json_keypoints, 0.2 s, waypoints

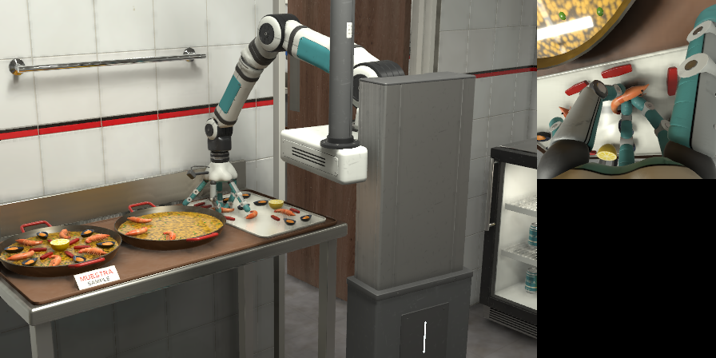R 633 161 24, -6 2 -100, 57 -82 -5, 15, tips 0 -17 147, 111 -36 131, 9 13 146, -7 11 147, -112 -36 130. Base. Camera -1373 1090 705, 85 -46 -26, -48 -88 0
{"arm": {"points": [640.6, 158.6, 144.2, 623.4, 174.8, 25.3, 643.1, 146.4, 23.6], "thumb": [0.0, -17.0, 147.3], "index": [111.3, -36.5, 130.5], "middle": [9.4, 13.0, 146.4], "ring": [-7.4, 10.7, 146.9], "little": [-112.2, -36.4, 129.8]}, "base": [0.0, 0.0, 0.000]}

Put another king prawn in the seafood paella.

{"arm": {"points": [639.4, 158.7, 142.9, 622.9, 173.5, 24.0, 640.3, 148.3, 22.4], "thumb": [0.0, -12.1, 145.2], "index": [110.3, -35.5, 131.5], "middle": [8.4, 11.0, 145.3], "ring": [-7.8, 10.9, 145.9], "little": [-110.2, -35.4, 131.8]}, "base": [0.1, 0.0, 0.000]}
